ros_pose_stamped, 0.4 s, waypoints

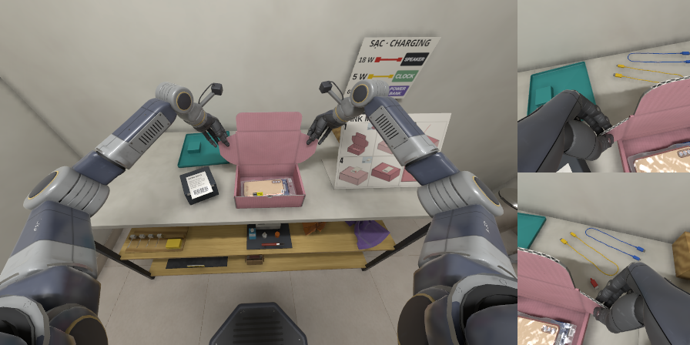R 640 -213 200, -17 46 -87, 96 -11 -25, 0, tips 15 38 124, 21 51 126, 4 52 125, -13 51 122, -27 49 110. L 641 96 200, -15 -48 -87, -96 -14 25, 0, tips 15 -39 124, 21 -52 125, 4 -53 125, -13 -52 122, -28 -51 109. Base. Camera 116 -4 589, 68 -3 -73, -4 -100 0
right_pose: {position: {x: 0.6403, y: -0.2126, z: 0.2002}, orientation: {x: -0.740, y: -0.622, z: -0.087, w: 0.241}}
right_gripper: {position: 0.0000}
right_thumb: {thumb_x: 0.0153, thumb_y: 0.0378, thumb_z: 0.1241}
right_index: {index_x: 0.0210, index_y: 0.0515, index_z: 0.1257}
right_middle: {middle_x: 0.0038, middle_y: 0.0521, middle_z: 0.1246}
right_ring: {ring_x: -0.0125, ring_y: 0.0506, ring_z: 0.1222}
right_little: {little_x: -0.0274, little_y: 0.0494, little_z: 0.1096}
left_pose: {position: {x: 0.6405, y: 0.0955, z: 0.1995}, orientation: {x: 0.749, y: -0.610, z: 0.094, w: 0.241}}
left_gripper: {position: 0.0000}
left_thumb: {thumb_x: 0.0153, thumb_y: -0.0387, thumb_z: 0.1238}
left_index: {index_x: 0.0212, index_y: -0.0523, index_z: 0.1247}
left_middle: {middle_x: 0.0038, middle_y: -0.0532, middle_z: 0.1245}
left_ring: {ring_x: -0.0127, ring_y: -0.0520, ring_z: 0.1223}
left_little: {little_x: -0.0280, little_y: -0.0513, little_z: 0.1094}
base: {forward: 0.0000, left: 0.0000, turn_left: 0.000}

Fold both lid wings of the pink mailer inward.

right_pose: {position: {x: 0.6245, y: -0.2080, z: 0.2002}, orientation: {x: -0.857, y: -0.446, z: -0.135, w: 0.218}}
right_thumb: {thumb_x: 0.0173, thumb_y: 0.0546, thumb_z: 0.1177}
right_index: {index_x: 0.0202, index_y: 0.0430, index_z: 0.1222}
right_middle: {middle_x: 0.0040, middle_y: 0.0500, middle_z: 0.1236}
right_ring: {ring_x: -0.0118, ring_y: 0.0470, ring_z: 0.1205}
right_little: {little_x: -0.0272, little_y: 0.0499, little_z: 0.1095}
left_pose: {position: {x: 0.6252, y: 0.0861, z: 0.1995}, orientation: {x: 0.873, y: -0.411, z: 0.150, w: 0.218}}
left_thumb: {thumb_x: 0.0164, thumb_y: -0.0545, thumb_z: 0.1178}
left_index: {index_x: 0.0203, index_y: -0.0455, index_z: 0.1220}
left_middle: {middle_x: 0.0041, middle_y: -0.0509, middle_z: 0.1232}
left_ring: {ring_x: -0.0126, ring_y: -0.0474, ring_z: 0.1201}
left_little: {little_x: -0.0278, little_y: -0.0516, little_z: 0.1093}
base: {forward: 0.0005, left: 0.0001, turn_left: 0.000}
